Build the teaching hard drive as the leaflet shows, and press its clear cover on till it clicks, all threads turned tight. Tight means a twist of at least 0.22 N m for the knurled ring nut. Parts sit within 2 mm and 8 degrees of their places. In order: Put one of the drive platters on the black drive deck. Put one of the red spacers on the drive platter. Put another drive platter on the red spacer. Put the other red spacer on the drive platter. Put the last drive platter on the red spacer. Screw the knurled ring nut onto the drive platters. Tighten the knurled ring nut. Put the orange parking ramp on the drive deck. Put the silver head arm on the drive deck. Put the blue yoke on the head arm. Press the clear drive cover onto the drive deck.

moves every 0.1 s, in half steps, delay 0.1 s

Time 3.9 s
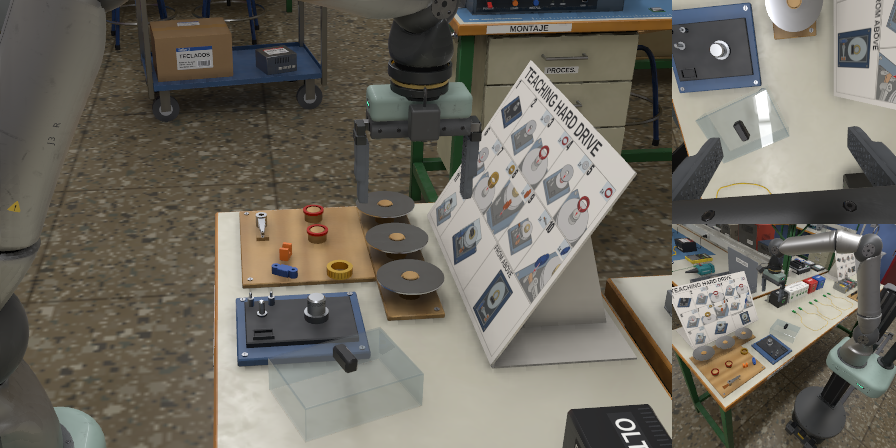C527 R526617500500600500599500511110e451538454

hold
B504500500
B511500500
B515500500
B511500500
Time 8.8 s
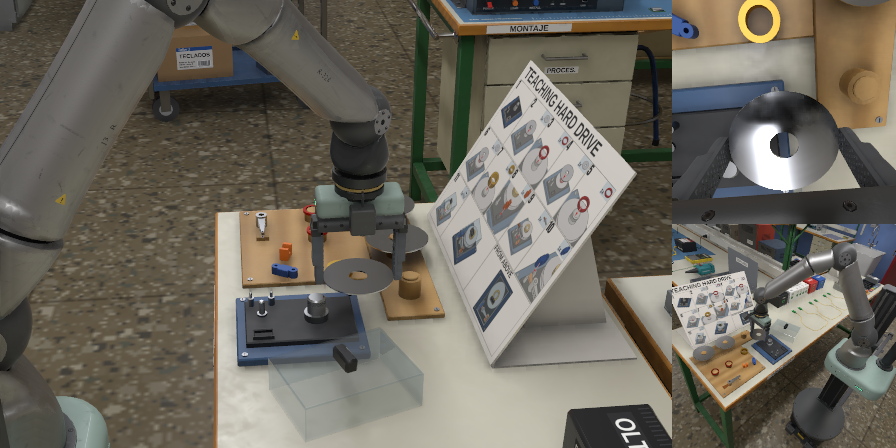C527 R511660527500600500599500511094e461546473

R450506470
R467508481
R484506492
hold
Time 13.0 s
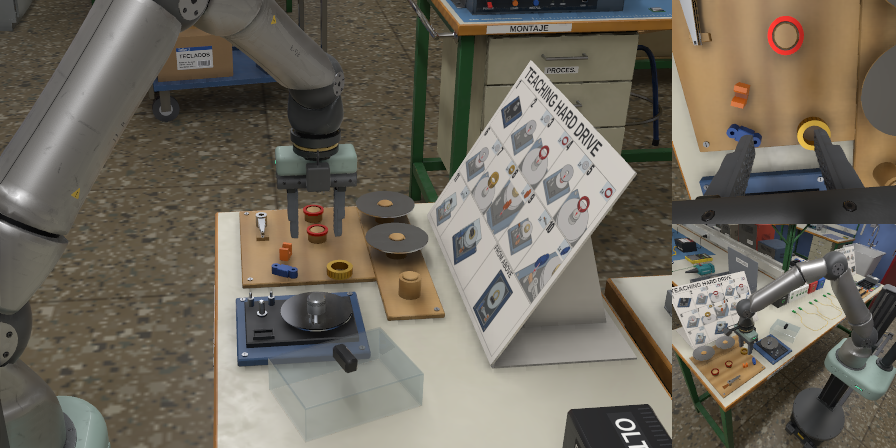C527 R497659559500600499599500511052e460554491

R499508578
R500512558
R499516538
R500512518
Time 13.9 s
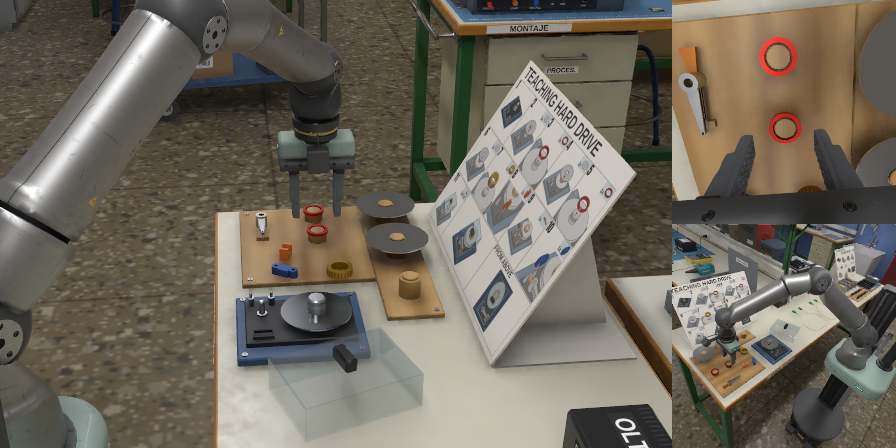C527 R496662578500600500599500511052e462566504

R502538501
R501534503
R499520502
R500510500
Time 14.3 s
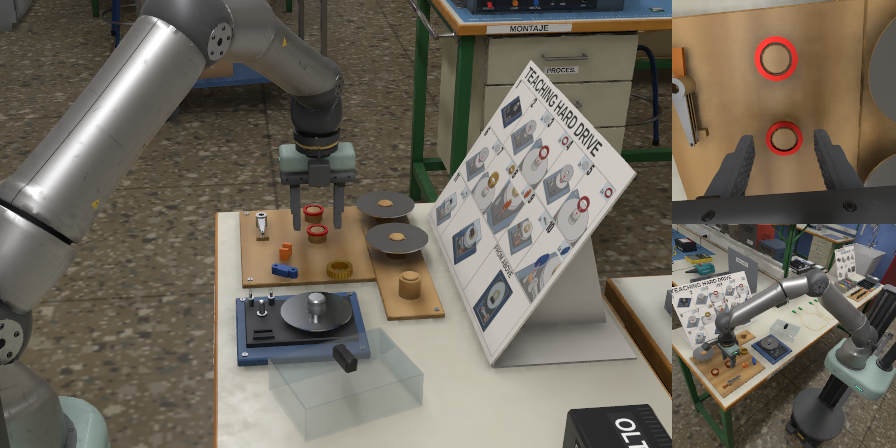C527 R496668579500600500599500511052e463569506

hold
hold
hold
R500498500500498500476
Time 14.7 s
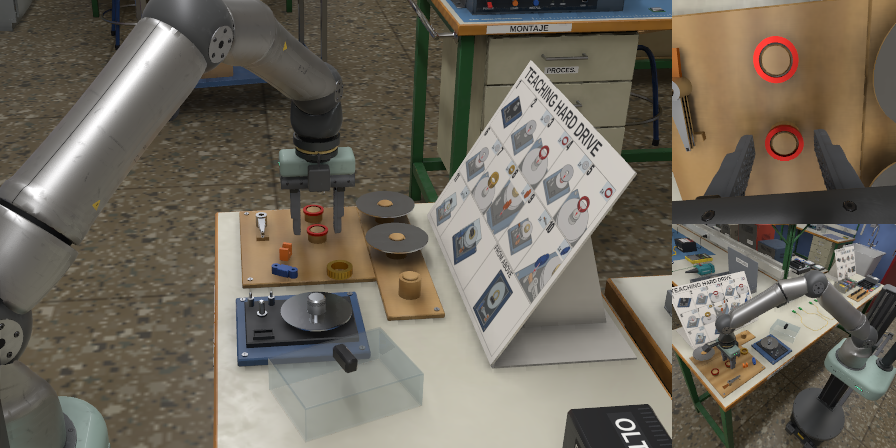C527 R496670579500600500599500511052e463569506

hold
R500500500
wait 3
R500480500
R499462497
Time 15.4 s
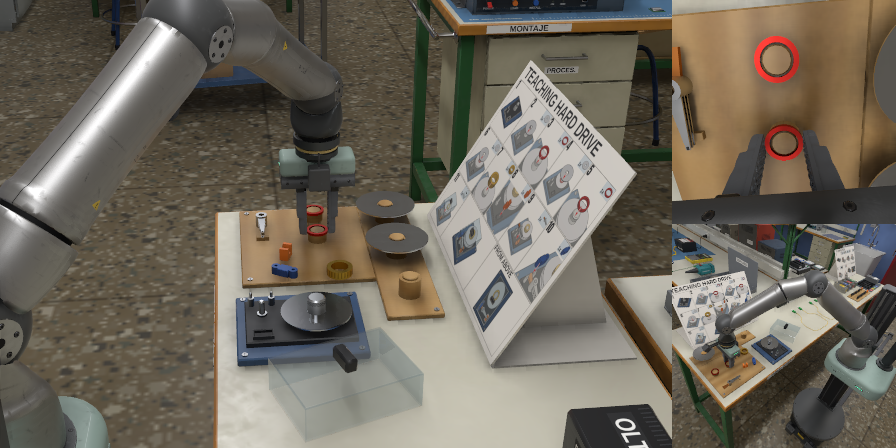C527 R496670579500600500599500512033e463569506

R500456478
R501464453
R501474431
R500486417
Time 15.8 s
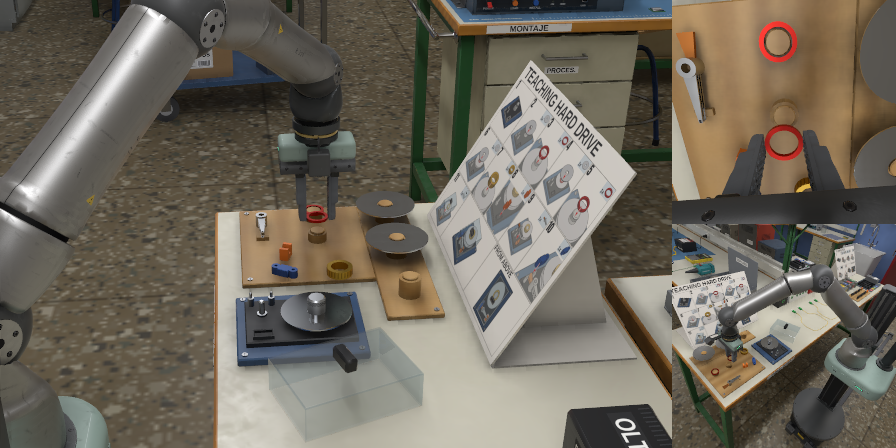C527 R496662575500600500599500512033e461562500

R501494409
R502498407
R501500406
R501500406
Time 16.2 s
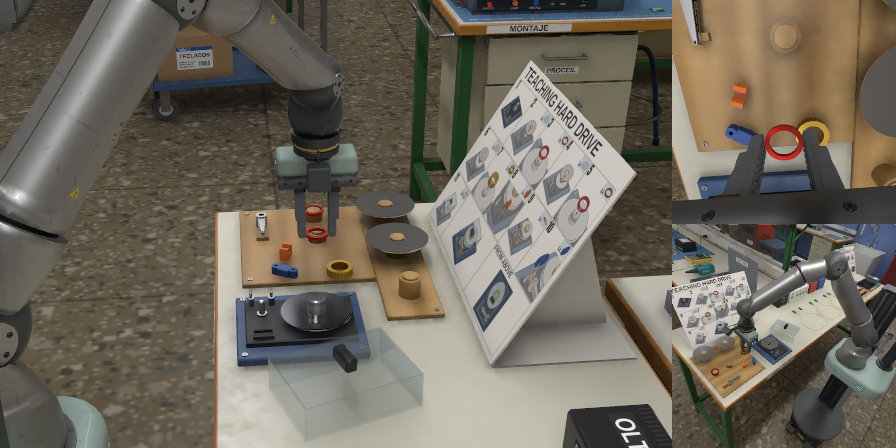C527 R497659556500600500599500512033e459552488

R501500406e489468443
R501500406
R501502411
R500504421
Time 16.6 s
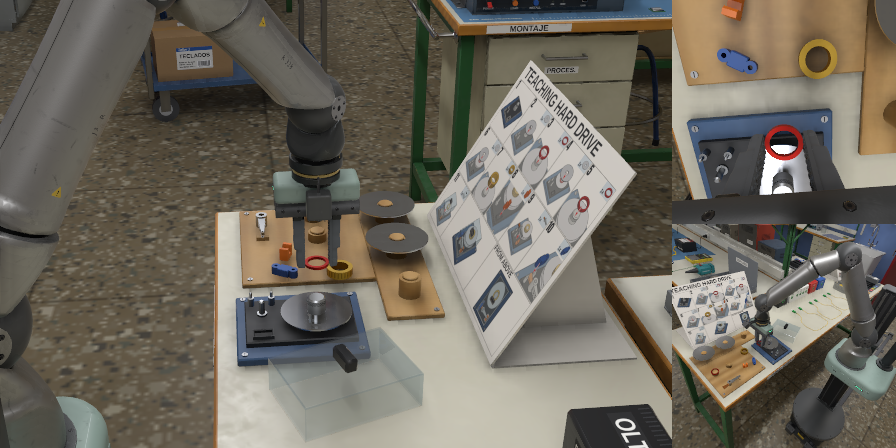C527 R497659535500600500599500512033e455544475

R500508442
R501510462
R500508482
R501502494
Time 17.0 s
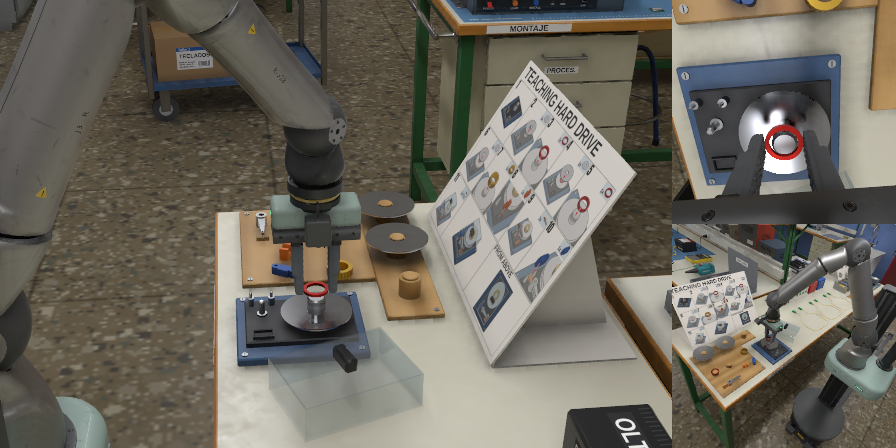C527 R497661520500600500599500512033e453541469

hold
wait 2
R500502500
R500504500
R500506500
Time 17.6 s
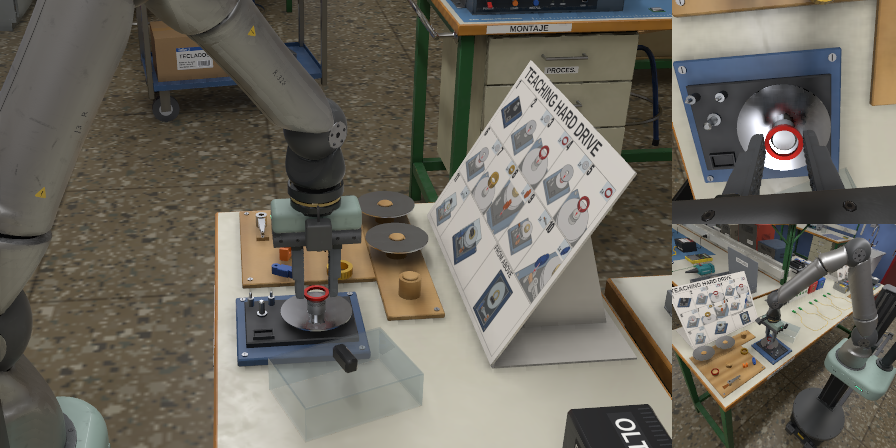C527 R497661518500600500599500512033e453541469

R500510500
R500512500
R500512500
R500510500
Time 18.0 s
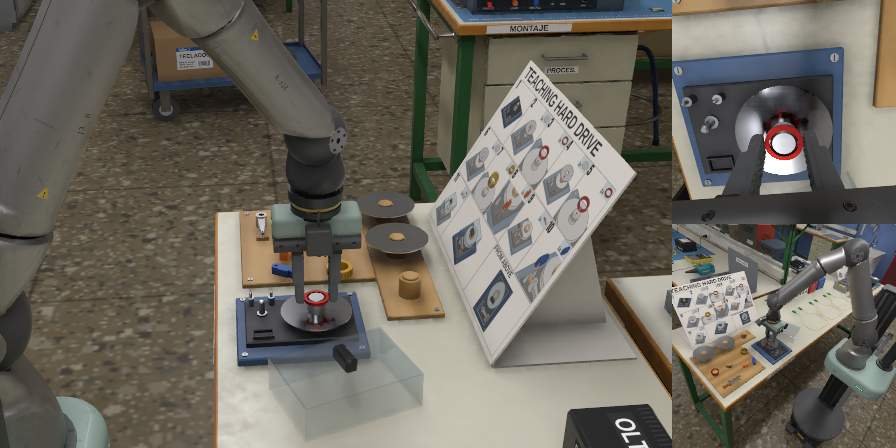C527 R497663518500600500599500511033e454542470

R500510500
R500512500
R500512500
R500510500
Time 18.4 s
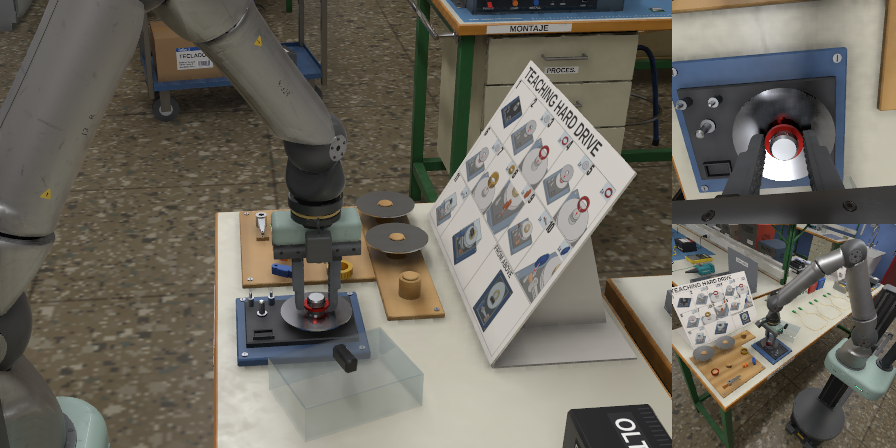C527 R497666518500600500599500512033e456543471

R500506500
hold
hold
R500500500500502500511
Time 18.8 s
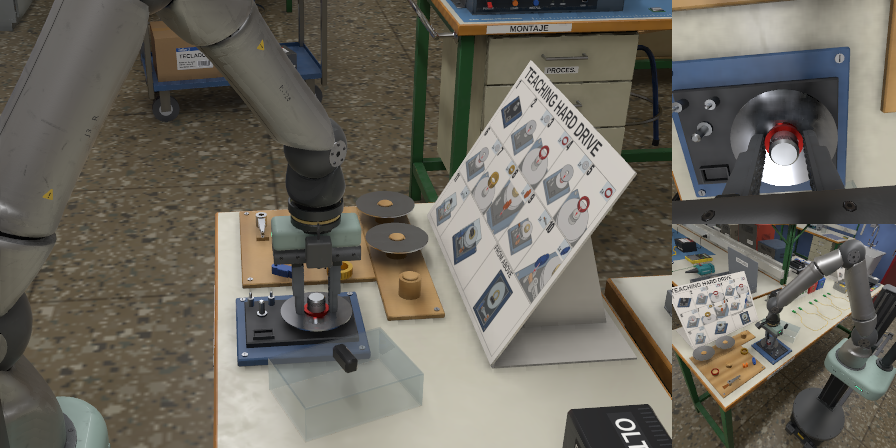C527 R497667518500600500599500512033e456543471

hold
hold
hold
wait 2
R500476500
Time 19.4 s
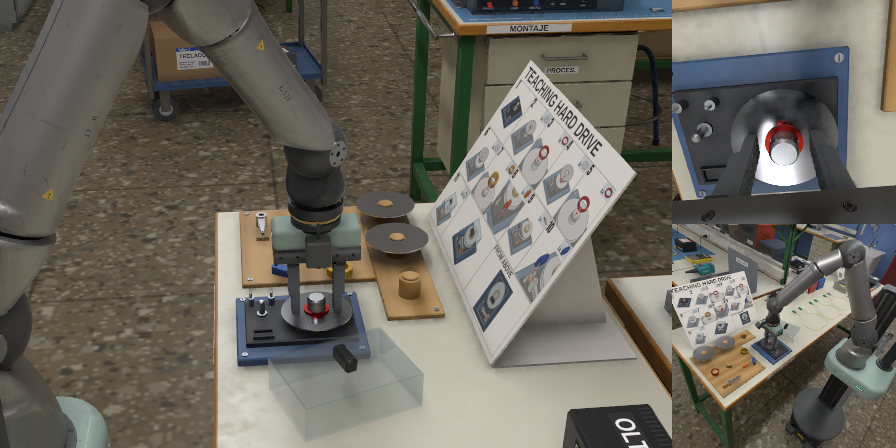C527 R497667518500600500599500511044e456543471

R502454505500500500540
R513462522500498500540
R527482543500498500540
R541492566500500500526
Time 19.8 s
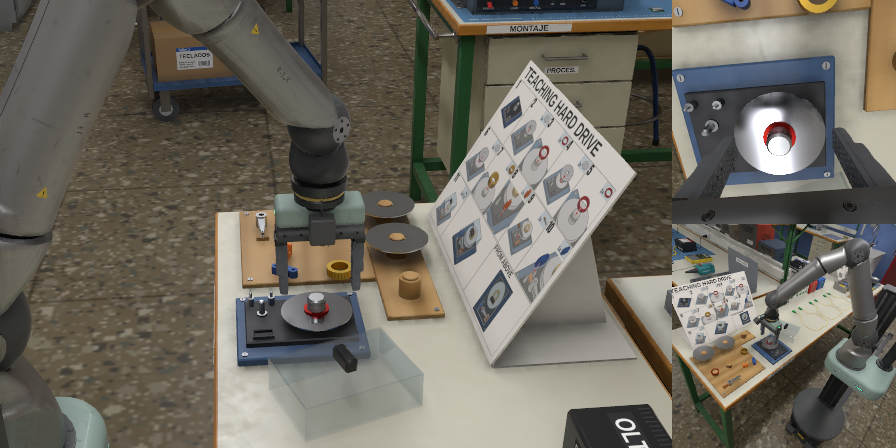C527 R499660522500600500599500511098e454542470

R549496581
R555500591
R556500593
R555500591
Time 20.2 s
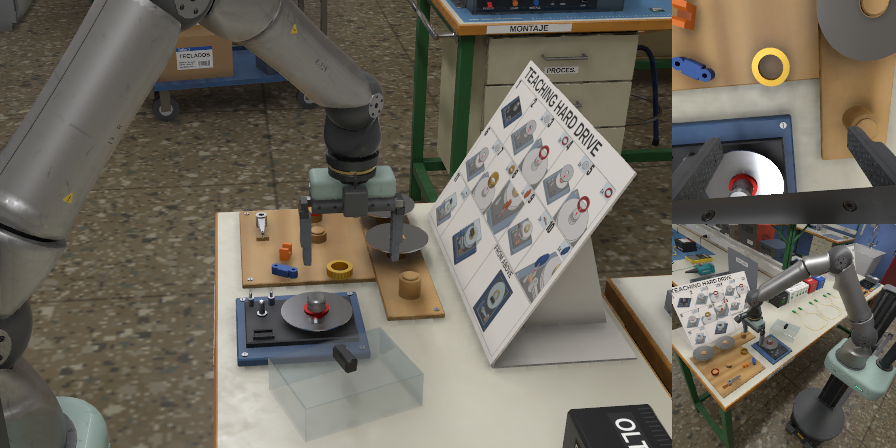C527 R510659540500600499599500511110e462550480

R556502589
R552504587
R546506577
R535512558
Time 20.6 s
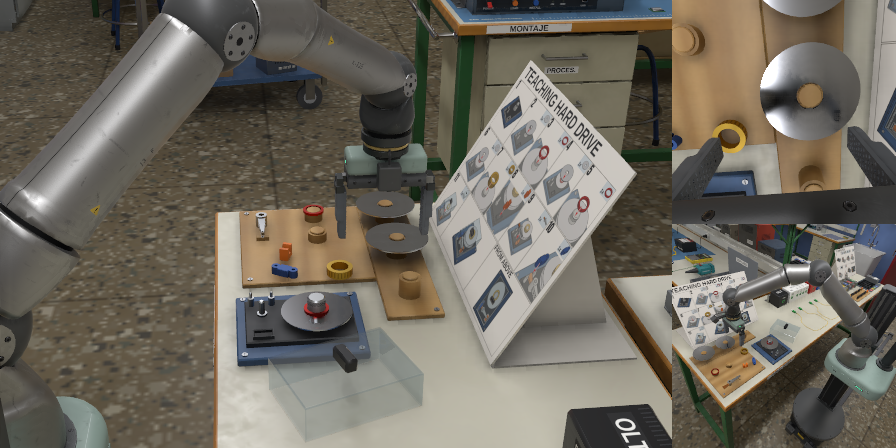C527 R522660560499600499599501511110e471564493

R523516539
R512512517
R504504505
R502498501
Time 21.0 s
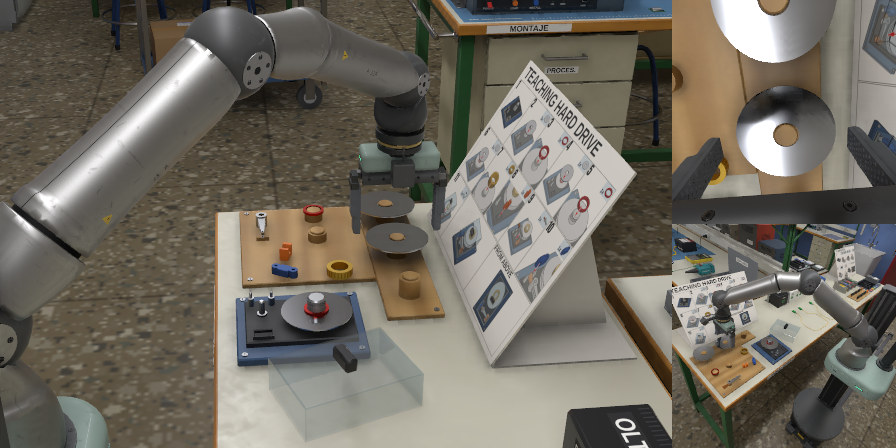C527 R526663567500600499599500511110e474574499

hold
hold
hold
R500510500
R500520500e510508498
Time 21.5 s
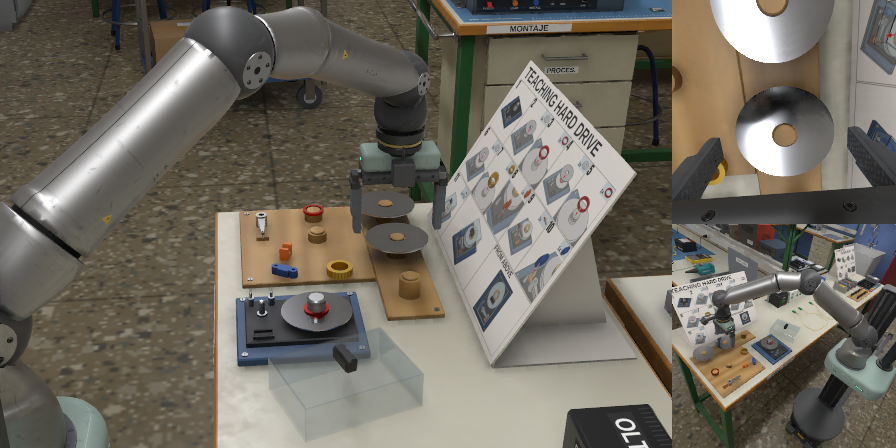C527 R526663567500600500599500511110e474574499

R500522500
R500518500
R500512500
hold
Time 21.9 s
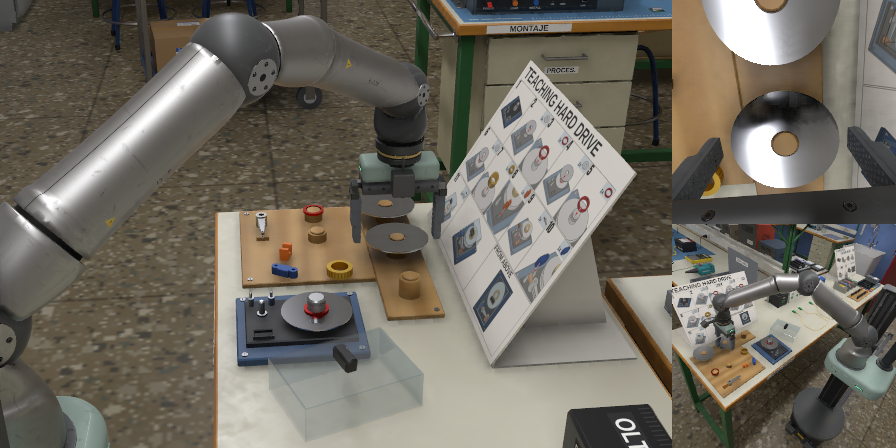C527 R526667567500600500599500511110e476575500

hold
hold
R500498500500500500478
hold
R500500500
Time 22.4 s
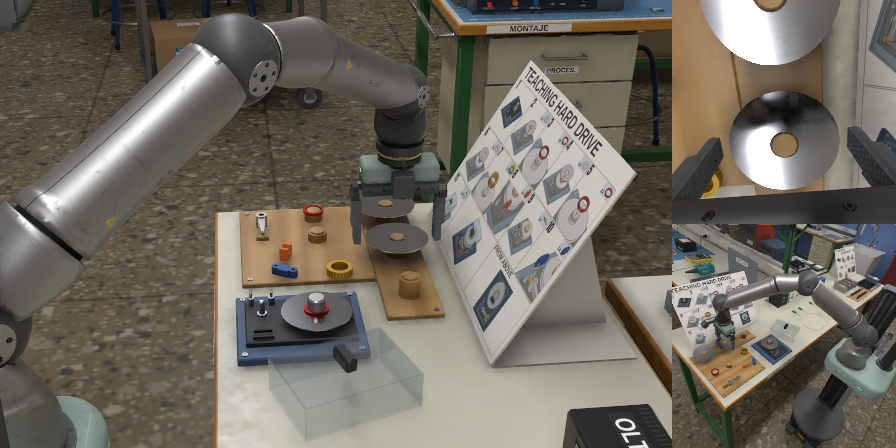C527 R526667567500600500599500511105e476576500

hold
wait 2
R500492500
R497484496
R487474478
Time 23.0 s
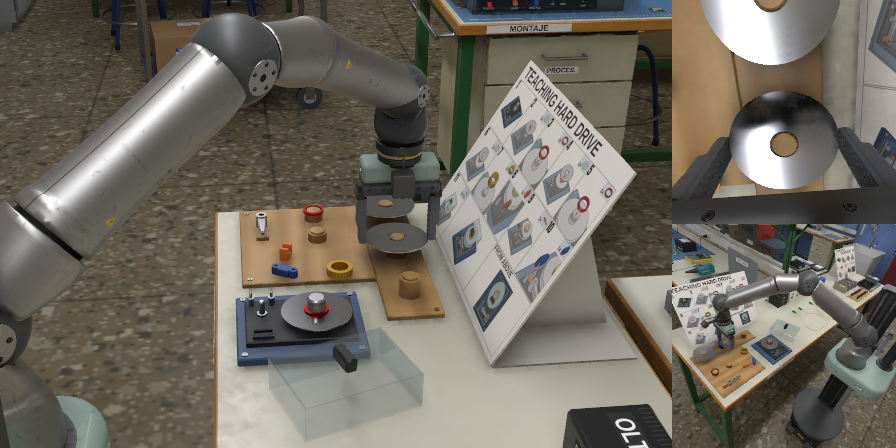C527 R526666567500600500599500511094e476575499

R473470455
R459474434
R449486420
R446494412
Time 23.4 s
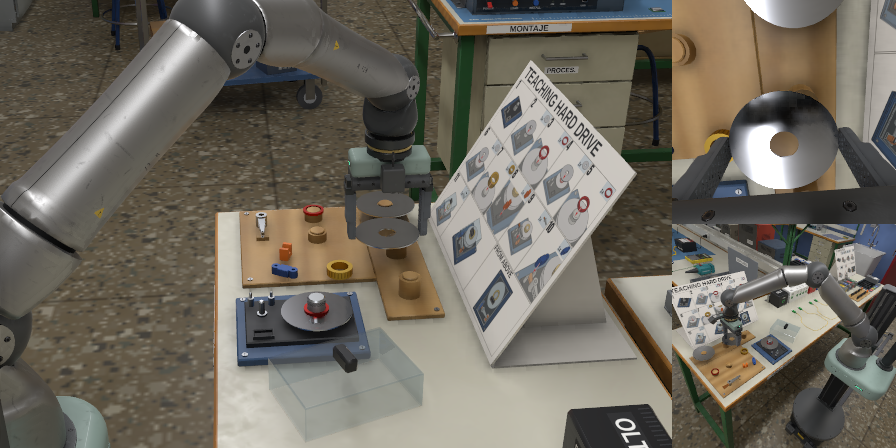C527 R521661558500600500599500511094e471564492

R445498409
R443500408
R443500408
R447502415
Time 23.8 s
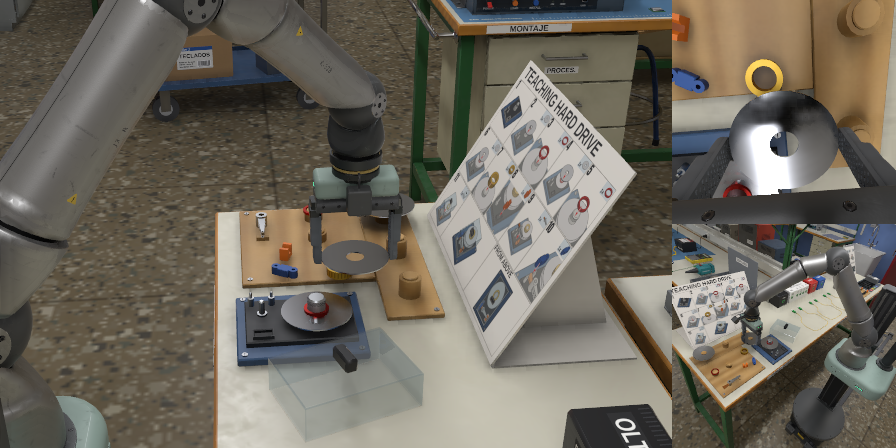C527 R509660538500600500599500511094e462549479

R454504423
R465508442
R477510461
R489506481
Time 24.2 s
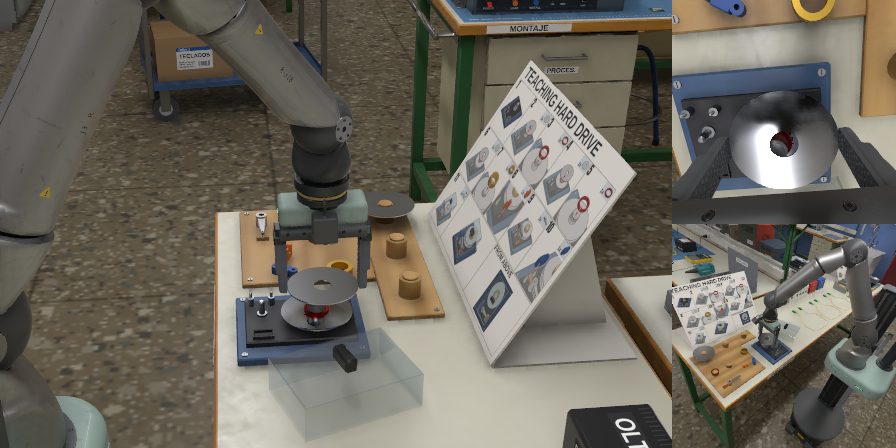C527 R498661521500600500599500511094e454542470

hold
hold
hold
R502502501
hold
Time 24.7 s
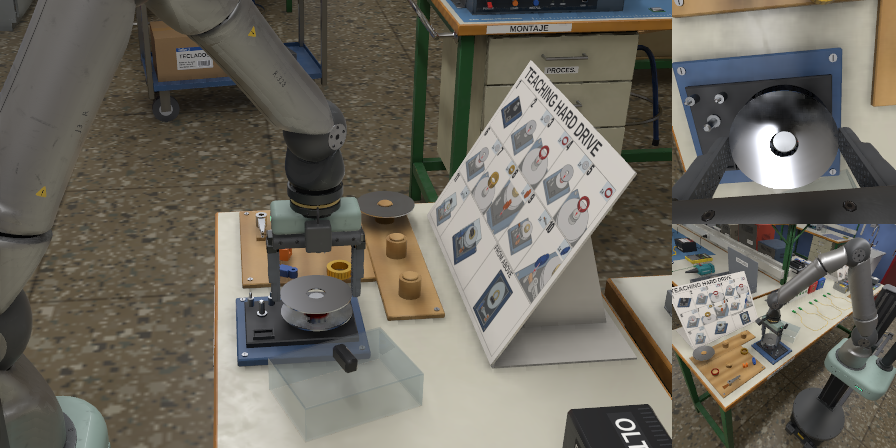C527 R497662518500600500599500511094e453541469

R500504500
R500508500
R500512500
R499512502
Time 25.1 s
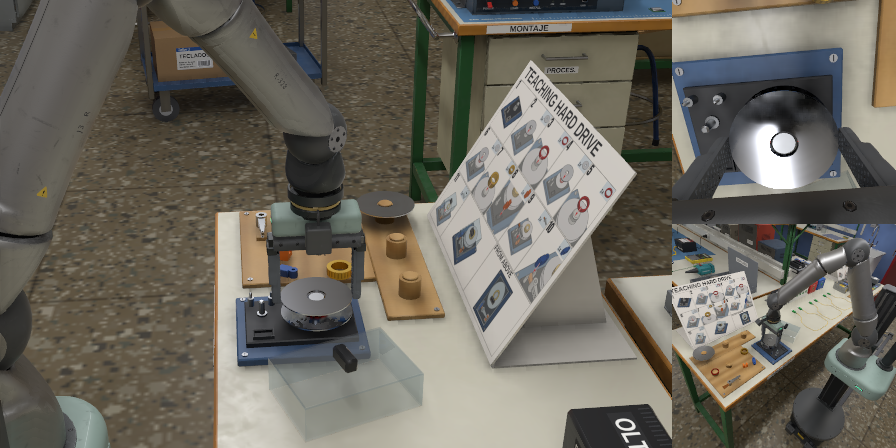C527 R497663519500600500599500511094e454541470

R500512500
R500510500
R500510500
R500510500
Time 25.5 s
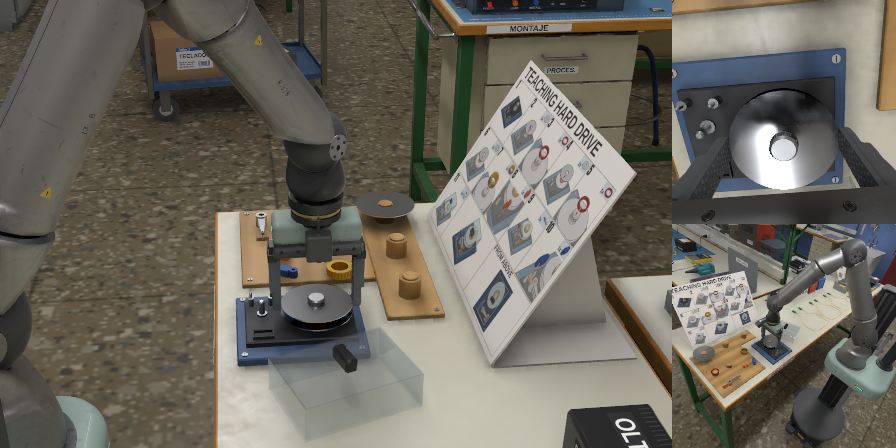C527 R497666519500600500599500511094e455542471

R500508500
hold
hold
R500502500500500500511
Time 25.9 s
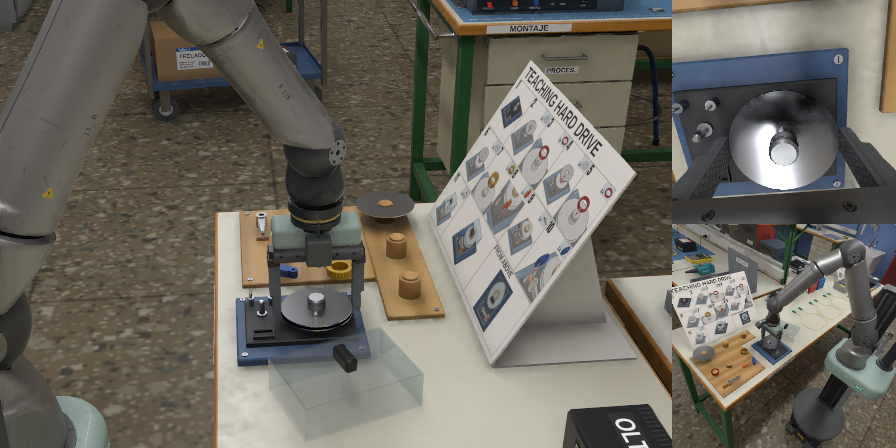C527 R497667519500600500599500511094e456543472

hold
hold
hold
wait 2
R500478500
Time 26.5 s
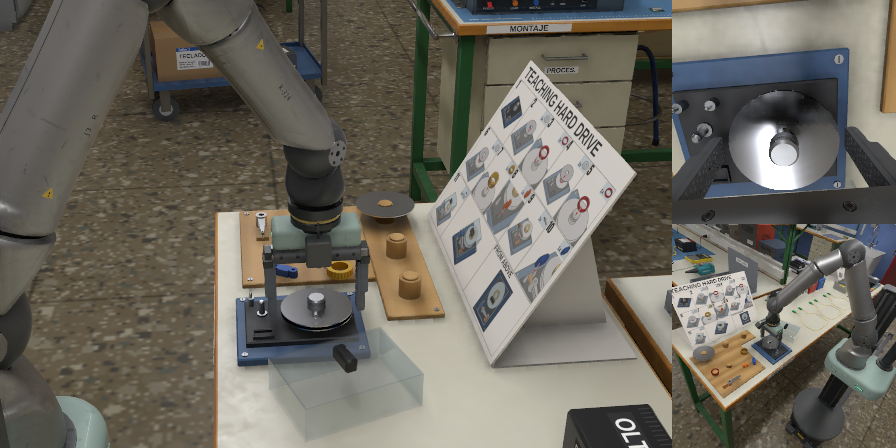C527 R497667519500600500599500511105e456543472

R500458504500500500460
R499462524500500500460
R499480551500500500460
R498490575500500500480
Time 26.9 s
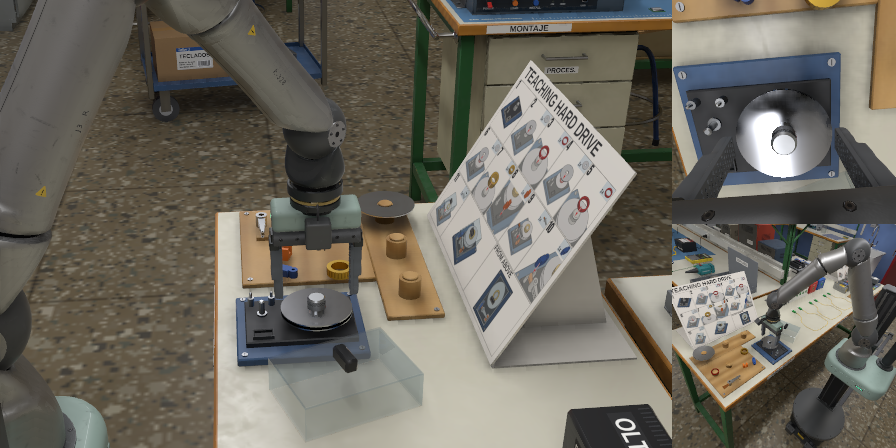C527 R497661521500600500599500511072e453541470

R497494590e520526539
R498498600
R498500602
R495500603
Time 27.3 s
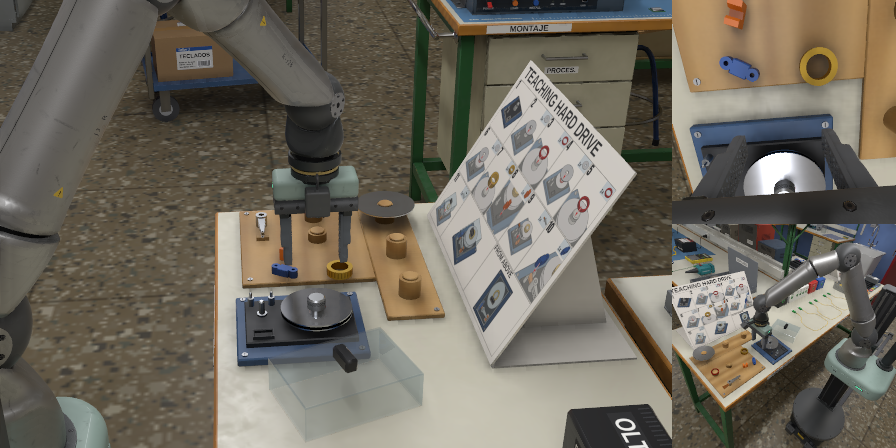C527 R497659540500600500599500511054e457547479

R497502604
R497502604
R497500604
R498500602
